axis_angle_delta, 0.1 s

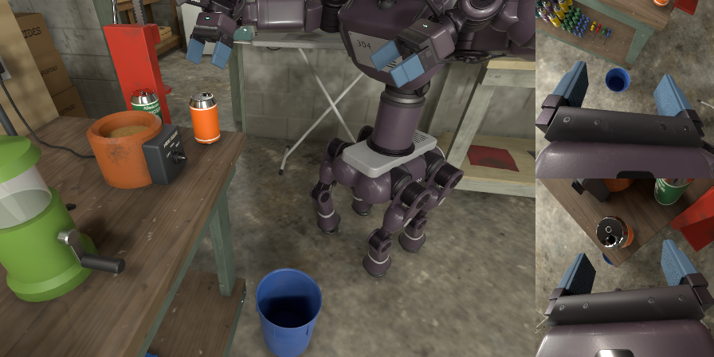R 786 -78 1054, 52 19 -83, 22 -97 -9, 94. L 549 275 1079, 70 -39 -59, -50 -87 -2, 94. Camera 1086 657 1266, -44 -67 -60, -83 55 -1

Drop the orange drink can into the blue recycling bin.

right position: 0.6 1.1 0.4; rotation: -0.66 -0.46 -0.60 3.4
left position: 0.0 0.0 0.0
